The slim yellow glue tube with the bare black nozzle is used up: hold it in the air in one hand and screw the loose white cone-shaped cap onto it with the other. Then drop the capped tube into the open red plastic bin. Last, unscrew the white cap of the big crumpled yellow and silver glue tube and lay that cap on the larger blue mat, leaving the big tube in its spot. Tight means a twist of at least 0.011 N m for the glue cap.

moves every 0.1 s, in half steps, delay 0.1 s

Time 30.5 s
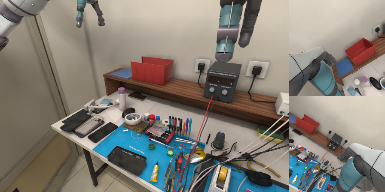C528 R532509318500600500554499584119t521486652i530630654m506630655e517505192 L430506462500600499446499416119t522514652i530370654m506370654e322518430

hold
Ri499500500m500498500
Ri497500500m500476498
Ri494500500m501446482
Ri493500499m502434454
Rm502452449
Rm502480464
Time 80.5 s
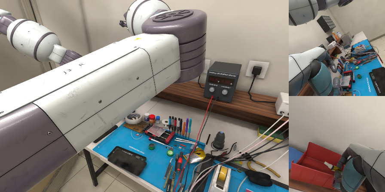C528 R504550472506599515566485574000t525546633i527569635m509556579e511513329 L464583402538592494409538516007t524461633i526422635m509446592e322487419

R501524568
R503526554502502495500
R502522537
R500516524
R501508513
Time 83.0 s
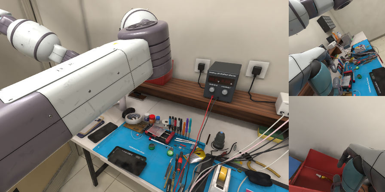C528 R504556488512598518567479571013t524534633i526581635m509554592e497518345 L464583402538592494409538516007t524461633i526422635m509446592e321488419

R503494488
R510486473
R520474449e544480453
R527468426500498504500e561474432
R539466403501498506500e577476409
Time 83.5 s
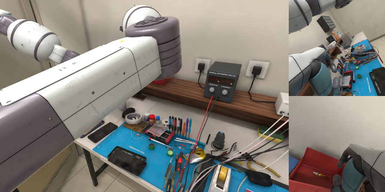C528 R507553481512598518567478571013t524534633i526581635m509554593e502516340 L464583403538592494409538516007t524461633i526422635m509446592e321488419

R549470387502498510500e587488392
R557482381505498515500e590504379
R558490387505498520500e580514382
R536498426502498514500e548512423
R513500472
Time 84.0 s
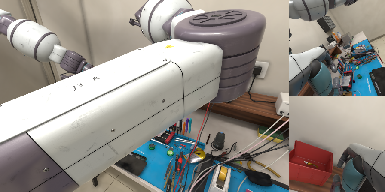C528 R519547453502597523568482571013t524534633i526581635m509554593e523514312 L464583402538592494409538516007t524461633i526422635m509446592e321488419

R496502500 L497500503e512484492
Le514482491
R500500500 L500500500
L503500497501500502500
Le515482491
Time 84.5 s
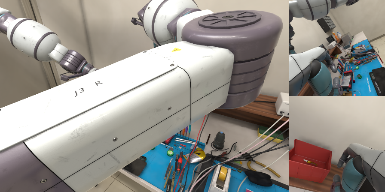C528 R519547452500597522568483572013t524534633i526581635m509554593e525514308 L464583402538592494409538516007t524461633i526422635m509446592e322486418

R508500488501500502500
R529502445505498511500
R553506400508498518500e555528384 L507502497
R568510376509498524500e557536361 L524504491499498503500
R568514376510496526500e548540361 L542508487501496506500
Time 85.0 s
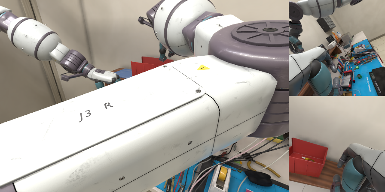C528 R526548439493596526568486572013t524534633i526581635m509554593e531518296 L465583402537593494409538516007t524461633i526422635m509446592e324484417

R565518379510496526500e538540359 L564514486501494511500
R563520383510496526500e529542363 L585518483501492511500
R564522380508496527500e517540366 L601522475501492513500
R565526379508496527500e509542368 L605526474502490514500e608536505
R564526380510496526500e502540371 L608528472502490514500e610540500
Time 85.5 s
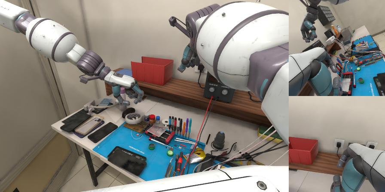C528 R541552409472590533568494573013t524534633i526581635m509554593e540528261 L484588398528596496405529510007t524461633i526422635m509446592e343486418

R564528380510496526500e494536377 L606532473501490513500e601568508
R560530382509496524500e487534382 L604538476501490513500e602568501
R558532383509496524500e482530389 L602542477501490513500e608562490
R557536381510496526500e478526396 L601548475501490513500e601578491
R556538379510496526500e475522403 L598554474501490513500e593596492
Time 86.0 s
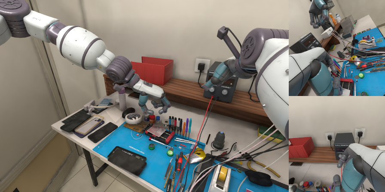C528 R555559379453579540567502575013t524534633i526581635m509554593e538537230 L511598390516599498401516502007t524461633i526422635m509446592e372498417

R554542383510496526500e472518411 L589564479501488513500e598586479
R547542392509496524500 L579566481503490512500
R539538407507496521500 L566566481503492512500
R528530427505496515500 L554562484502492510500
R517520455502498510500 L540556490502492508500
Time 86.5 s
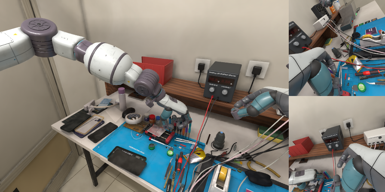C528 R567568352438565544563509577013t524534633i526581635m509554593e531541209 L530614384503600499400503494007t524461633i526422635m509446592e396517410

R508512479 L526546495
R501506493501500502500 L514530498503498501500
R499500498 L506518499503498501500e507518497
L504508498
hold
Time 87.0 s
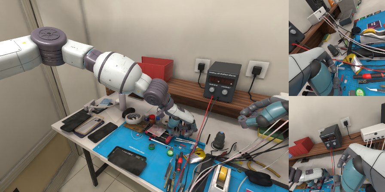C528 R568570348436562545563510577013t524534633i526581635m509554593e530541205 L535623382499600500400499491007t524461633i526422635m509446592e405524405

R501500502
hold
Ri500501501
Rt500495507i499508509m499500508
Rt500484517i499524519m498510533
Rt501465519i501539517m497541554
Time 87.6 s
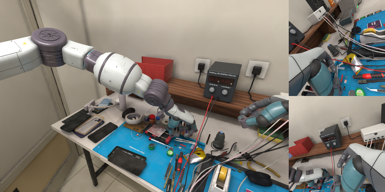C528 R568570348435562544563510577015t524533635i526584638m508554595e530541205 L536623382499600500400499491007t524461633i526422635m509446592e405525405

Rt501460511i504533508m498567549
Rt499470502i505522499m499558526
Rt497485498m501534507
Rm500516500
hold
